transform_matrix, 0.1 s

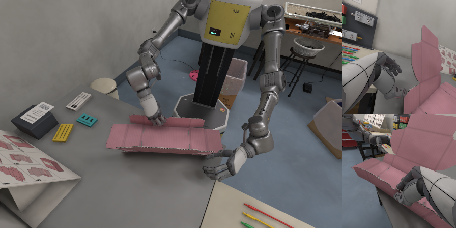R 745 -136 849, -26 34 -90, 85 53 -4, 0, tips 17 44 133, 23 58 135, 6 56 134, -11 52 130. L 892 111 861, 16 -85 -51, -98 -5 -21, 48, tips 13 -19 134, 25 -83 135, 7 -83 136, -11 -83 131. Base. Camera 1254 47 1484, -65 -19 -74, -34 94 6
right matrix: -0.459 0.850 -0.259 0.745 0.779 0.525 0.343 -0.136 0.428 -0.045 -0.903 0.849; gripper: 0.000; thumb: 0.017 0.044 0.133; index: 0.023 0.058 0.135; middle: 0.006 0.056 0.134; ring: -0.011 0.052 0.130
left matrix: -0.148 -0.977 0.155 0.892 -0.532 -0.054 -0.845 0.111 0.834 -0.208 -0.511 0.861; gripper: 0.048; thumb: 0.013 -0.019 0.134; index: 0.025 -0.083 0.135; middle: 0.007 -0.083 0.136; ring: -0.011 -0.083 0.131
base: 0.000 0.000 0.000

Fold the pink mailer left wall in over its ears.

right matrix: -0.455 0.850 -0.265 0.744 0.781 0.524 0.339 -0.138 0.427 -0.052 -0.903 0.842; thumb: 0.017 0.072 0.119; index: 0.021 0.039 0.126; middle: 0.006 0.050 0.132; ring: -0.011 0.049 0.130
left matrix: -0.144 -0.978 0.153 0.890 -0.523 -0.056 -0.850 0.093 0.840 -0.203 -0.504 0.856; thumb: 0.013 -0.018 0.134; index: 0.025 -0.082 0.135
